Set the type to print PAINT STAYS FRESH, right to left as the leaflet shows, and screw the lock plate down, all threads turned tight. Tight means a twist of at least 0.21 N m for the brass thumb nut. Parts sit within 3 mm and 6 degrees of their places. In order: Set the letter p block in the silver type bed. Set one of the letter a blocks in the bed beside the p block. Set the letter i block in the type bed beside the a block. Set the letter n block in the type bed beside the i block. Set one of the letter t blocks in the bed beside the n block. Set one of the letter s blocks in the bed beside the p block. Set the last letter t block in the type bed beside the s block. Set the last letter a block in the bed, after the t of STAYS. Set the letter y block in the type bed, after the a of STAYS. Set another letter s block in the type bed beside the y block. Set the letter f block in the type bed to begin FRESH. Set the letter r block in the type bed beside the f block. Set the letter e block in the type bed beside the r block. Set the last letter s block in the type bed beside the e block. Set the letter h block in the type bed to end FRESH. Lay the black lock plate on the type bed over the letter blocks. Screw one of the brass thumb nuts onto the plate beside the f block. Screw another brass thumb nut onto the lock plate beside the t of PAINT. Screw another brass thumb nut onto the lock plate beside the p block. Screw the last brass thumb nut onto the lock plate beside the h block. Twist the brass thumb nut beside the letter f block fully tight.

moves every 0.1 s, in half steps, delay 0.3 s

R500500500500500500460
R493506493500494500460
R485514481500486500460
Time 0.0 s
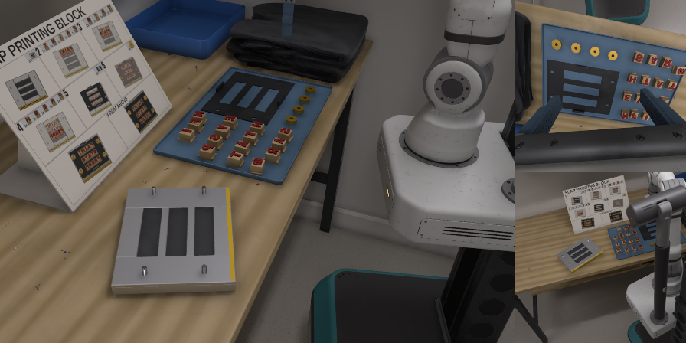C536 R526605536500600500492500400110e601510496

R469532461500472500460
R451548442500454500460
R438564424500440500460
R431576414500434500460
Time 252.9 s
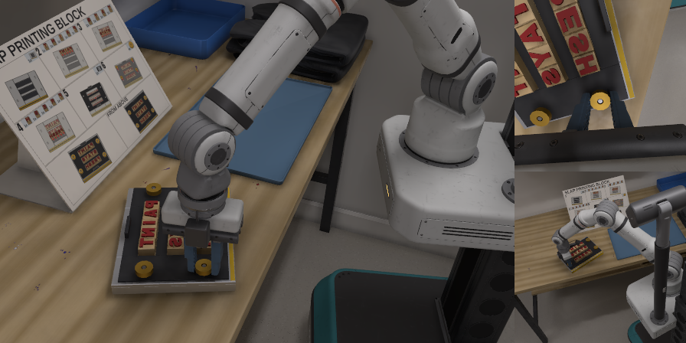C536 R491652400500600500589500454026e551541447

R500500500500622500500
R500500500500624500500
R500500500500624500500
R500500500500624500500
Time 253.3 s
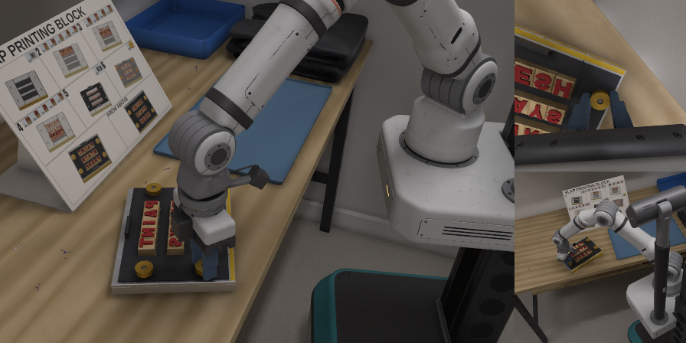C536 R491653400500600500522500402026e551541447

R499500501500624500500
R499500501500624500500
R499500501500624500500
R499500501500624500500
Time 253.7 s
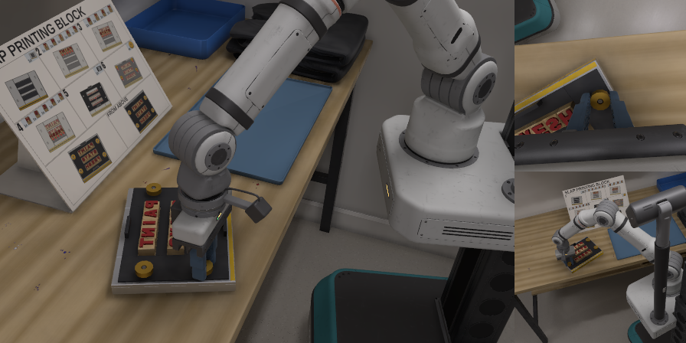C536 R491653400500600500438500421026e551541447

R499500501500624500500
R499500501500622500500
R500500500500620500500
R500500500500602500500
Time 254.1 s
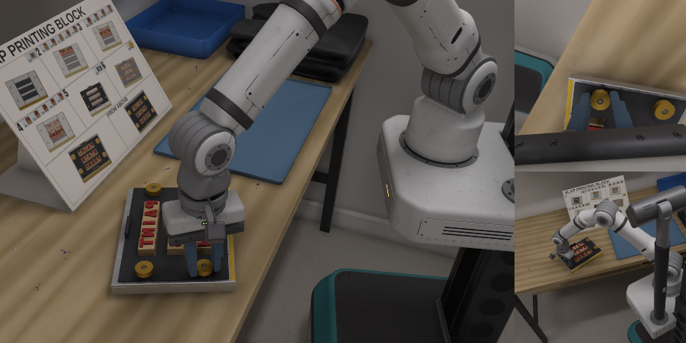C536 R491653400500600500400500498026e551541447

R500500500500578500500
R500500500500544500500
hold
hold
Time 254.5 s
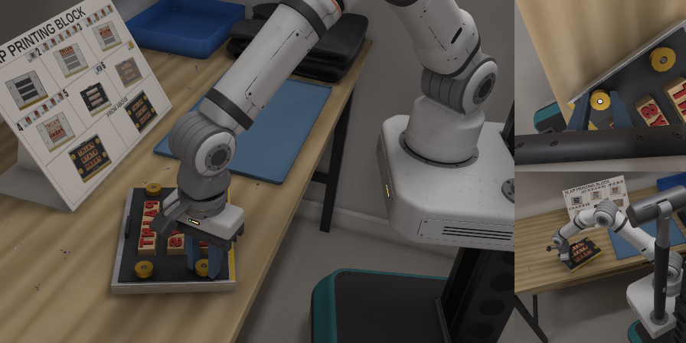C536 R491653400500600500417500556026e551541447

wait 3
R500502500
hold
hold
R500502500500500500510
R500502500500500500508
hold
hold
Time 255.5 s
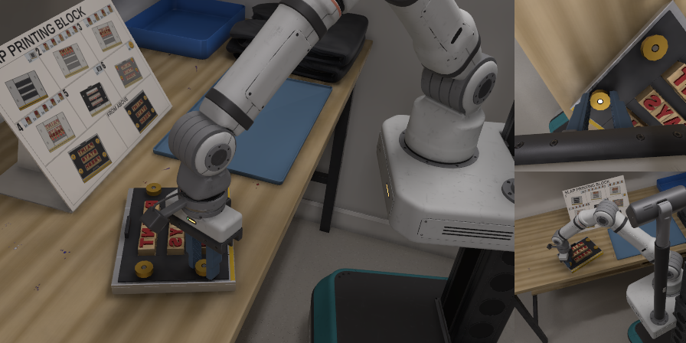C536 R491653400500600500421500562026e551541447

R501498501500486500500
R500498500500462500500
R500500500500434500500
R500500500500408500500
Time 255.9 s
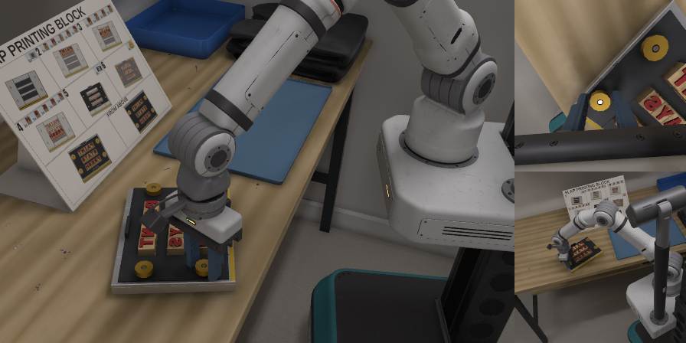C536 R491653400500600500421500561034e551541447

R500500500500390500500
R500498500500384500500
R500500500500386500500
R500500500500386500500
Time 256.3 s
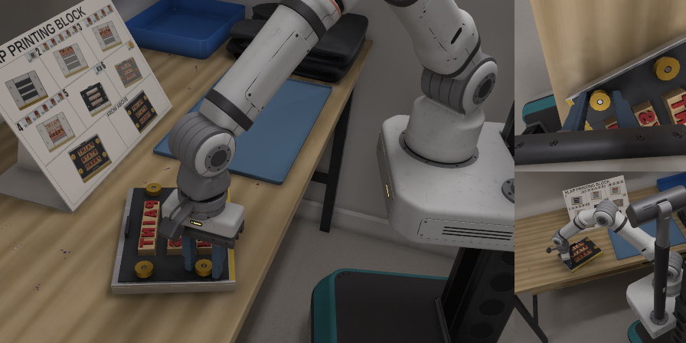C536 R491653400500600500401500513034e551541447

R500500500500384500500
R500500500500384500500
R501500501501396499500
R501500501501416499500
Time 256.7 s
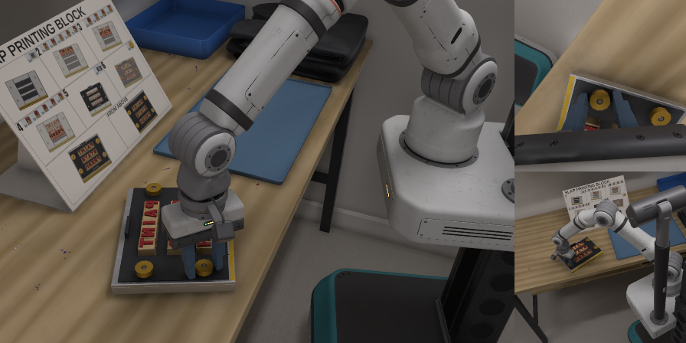C536 R491653400500600500423500436034e551541447

R500498500500444500483
R500498500500474500500
hold
R500500500500500500500
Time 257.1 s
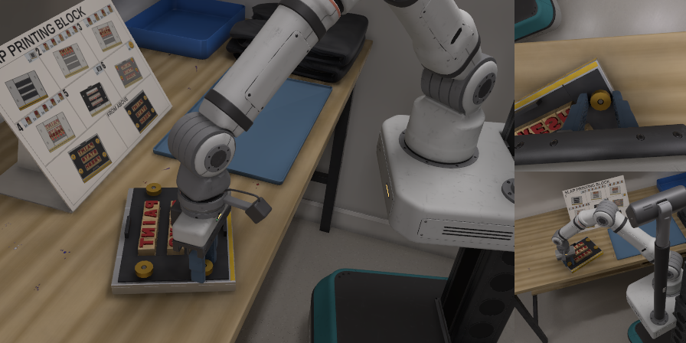C536 R491653400500600500483500401034e550541447

R500500500
hold
hold
hold
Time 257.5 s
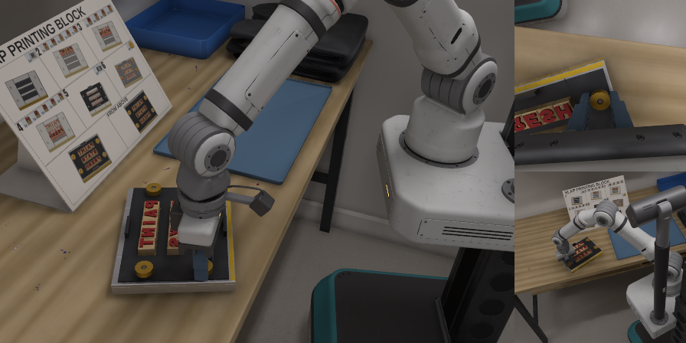C536 R491653400500600500487500401026e551541447

R500500500500528500500
R500500500500554500500
R500500500500568500500
R500500500500568500500
R500500500500568500500
R500500500500568500500
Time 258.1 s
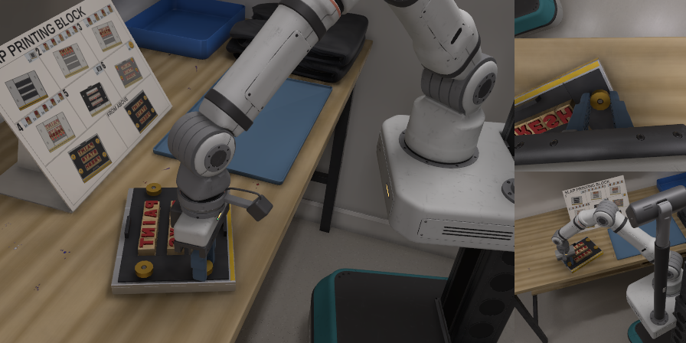C536 R491653400500600500463500407026e550541447

R500500500500568500500
R500500500500568500500
R500500500500568500500
R500500500500566500500
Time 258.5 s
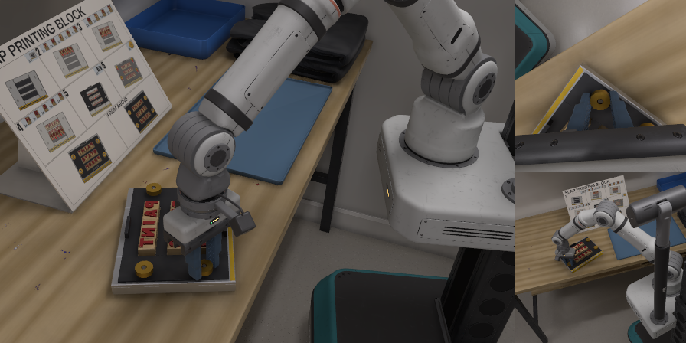C536 R491653400501600500424500435026e550541447

R500500500500556500500
R500500500500544500500
R500500500500538500500
R500500500500536500500
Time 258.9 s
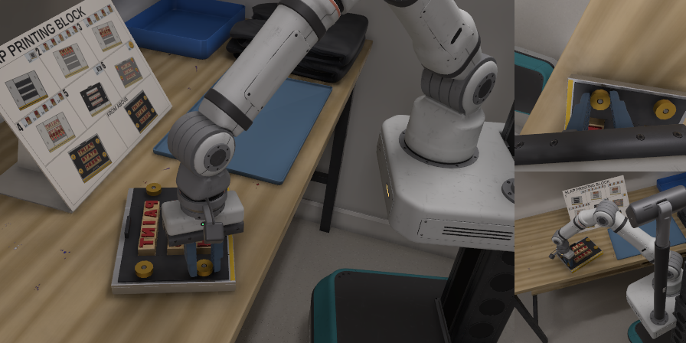C536 R491653400501600500403501477026e550541447

R500500500500536500500
R500500500500536500500
R500500500500530500500
R500500500500524500500
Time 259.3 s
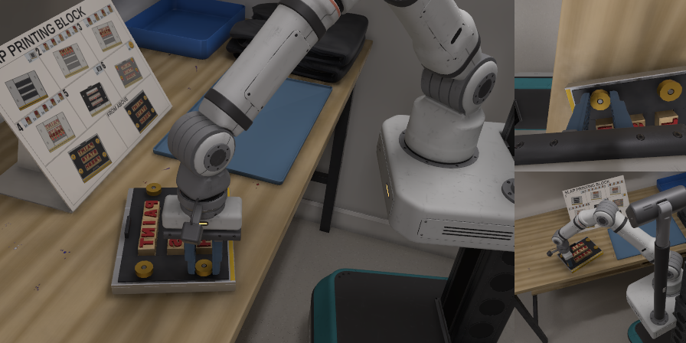C536 R491653400501600500400501508026e550541447

R500500500500522500500
R500500500500522500500
R500500500500520500500
R500500500500518500500
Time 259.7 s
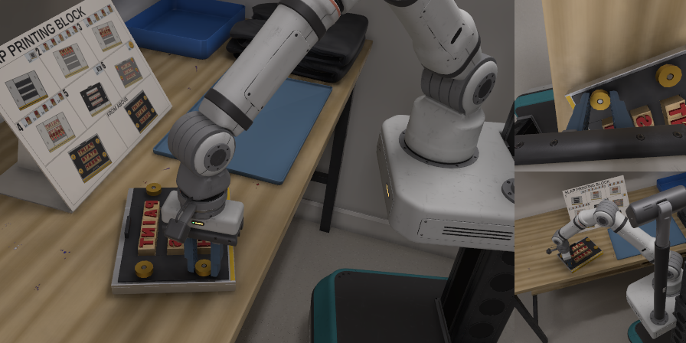C536 R491653400500600500403501525026e550541447

hold
hold
hold
R500500500500502500510
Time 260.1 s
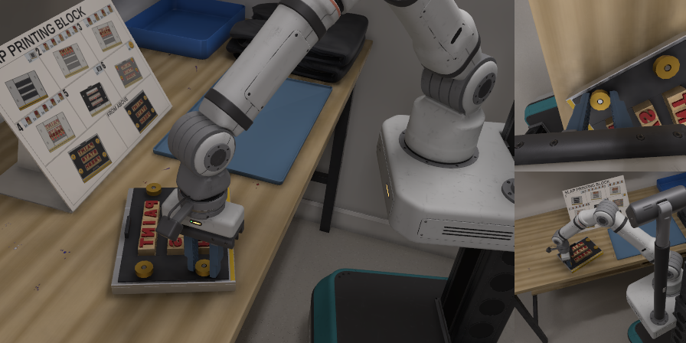C536 R491653400500600500407500536026e550541447

hold
hold
hold
hold
hold
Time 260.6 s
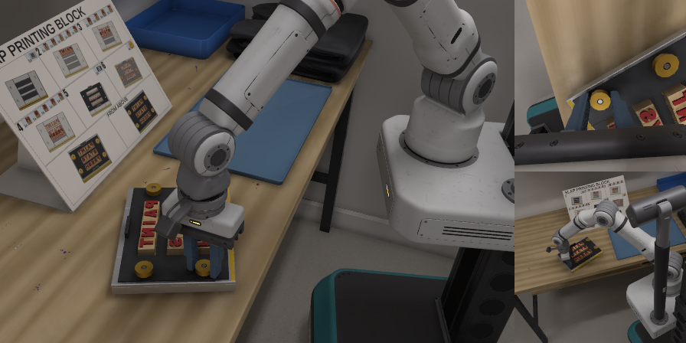C536 R491653400500600500407501537036e550541447

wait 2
R500486500
R500472503
R498468518500498500500
R497476541500494500500
R494486576500488500500
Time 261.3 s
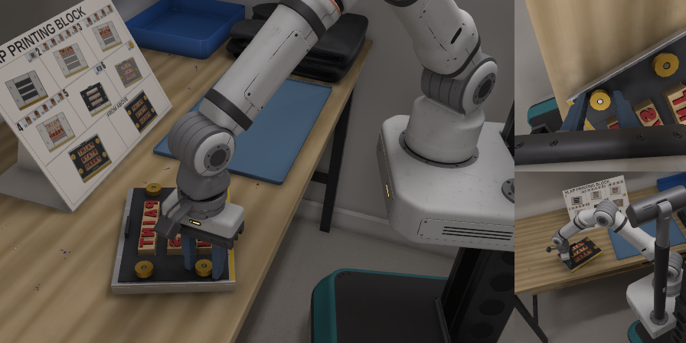C536 R491651400500600500407501537036e551540447

R492494609500482500500
R491498631500478500500
R491500640500476500500
R492500636501476501500
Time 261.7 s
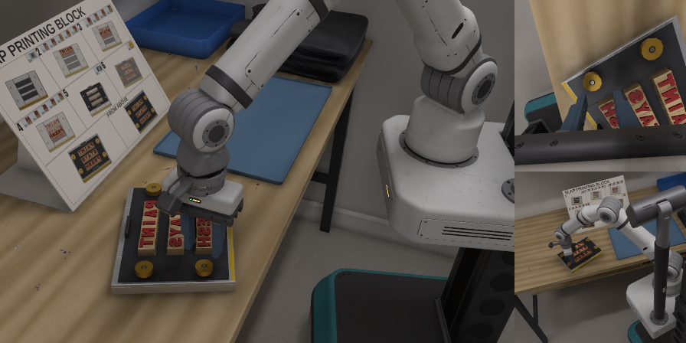C536 R490647414500600499405500530036e553535456

R493502624503480500500
R494504593501484499500
R495506559500490500500
R498504527
